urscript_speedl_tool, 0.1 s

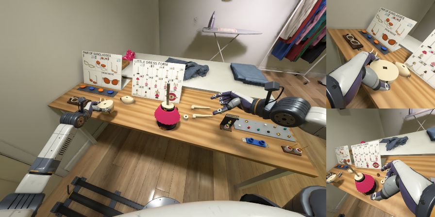R 233 340 356, -80 58 17, 21 0 98, 57, tips 15 -2 125, 15 96 126, 6 44 74, -10 40 66, -21 39 60. L -386 509 511, 56 58 59, 72 0 -69, 77, tips 15 -1 125, 21 -96 127, 4 -89 125, -12 -90 122, -28 -102 104. Base. Head -8 46. Camera 613, 0 72 70, 100 0 0

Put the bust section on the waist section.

speedl(in_tool([0.000, 0.000, 0.000, 0.00, 0.00, 0.00]), a=5) # right
rq_move(102) # right
set_thumb([0.000, 0.000, 0.000]) # right
set_index([0.000, 0.000, 0.000]) # right
set_middle([0.000, 0.000, 0.000]) # right
set_ring([0.000, 0.000, 0.000]) # right
set_little([0.000, 0.000, 0.000]) # right
speedl(in_tool([0.199, 0.139, -0.003, -0.32, 0.00, 0.24]), a=5) # left
rq_move(92) # left
set_thumb([0.000, 0.000, 0.000]) # left
set_index([0.000, 0.000, 0.000]) # left
set_middle([0.000, 0.000, 0.000]) # left
set_ring([0.000, 0.000, 0.000]) # left
set_little([0.000, 0.000, 0.000]) # left
set_base([0.000, 0.000, 0.00])
set_head([0.00, 0.00])
